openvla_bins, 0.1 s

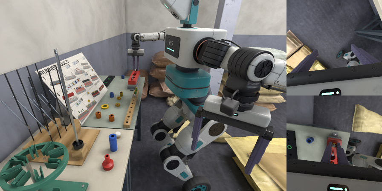R -62 -226 1283, -1 90 44, 100 4 -7, 18. L 213 168 418, -1 90 44, -83 -25 49, 128. Base. Camera 450, 1 -90 -44

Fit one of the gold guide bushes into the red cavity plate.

128 128 128 128 128 128 0 128 128 128 128 128 128 255 128 128 128
